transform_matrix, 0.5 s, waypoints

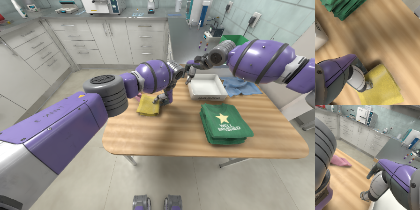R 638 -156 941, -4 24 -97, 99 17 0, 28, tips 15 17 124, 15 76 126, 6 44 74, -10 40 66. L 544 4 840, 3 74 -67, 2 67 74, 8, tips 15 -31 125, 15 -64 126, 6 -43 72, -10 -41 63. Base. Head 0 52. Camera 161 0 1310, 62 0 -78, 0 -100 0
right matrix: -0.168 0.985 -0.039 0.638 0.956 0.172 0.238 -0.156 0.241 0.003 -0.970 0.941; gripper: 0.028; thumb: 0.015 0.017 0.124; index: 0.015 0.076 0.126; middle: 0.006 0.044 0.074; ring: -0.010 0.040 0.066
left matrix: -0.999 0.024 0.030 0.544 0.038 0.671 0.740 0.004 -0.002 0.741 -0.671 0.840; gripper: 0.008; thumb: 0.015 -0.031 0.125; index: 0.015 -0.064 0.126; middle: 0.006 -0.043 0.072; ring: -0.010 -0.041 0.063
base: 0.000 0.000 0.000
head: -0.002 0.902

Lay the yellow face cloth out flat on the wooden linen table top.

right thumb: 0.015 0.018 0.124; middle: 0.006 0.043 0.074
left matrix: -0.999 0.023 0.030 0.544 0.038 0.687 0.725 0.007 -0.004 0.726 -0.688 0.844; gripper: 0.020; thumb: 0.015 -0.024 0.125; index: 0.015 -0.070 0.125; middle: 0.006 -0.043 0.075; ring: -0.010 -0.040 0.066
